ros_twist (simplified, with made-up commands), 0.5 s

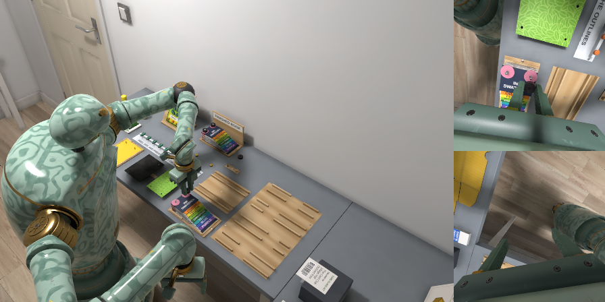R 454 -304 159, 0 -1 -100, -100 -1 0, 88. L 408 118 83, 1 1 -100, 63 78 1, 22. Base. Camera 580 -791 1096, -2 74 -67, 100 3 0

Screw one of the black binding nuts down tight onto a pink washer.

right_twist: {linear: {x: 0.000, y: 0.000, z: 0.000}, angular: {x: 0.00, y: 0.00, z: 0.00}}
right_gripper: {position: 0.088}
left_twist: {linear: {x: -0.011, y: 0.008, z: -0.007}, angular: {x: 0.00, y: 0.00, z: 0.00}}
left_gripper: {position: 0.014}
cmd_vel: {linear: {x: 0.000, y: 0.000}, angular: {z: 0.000}}
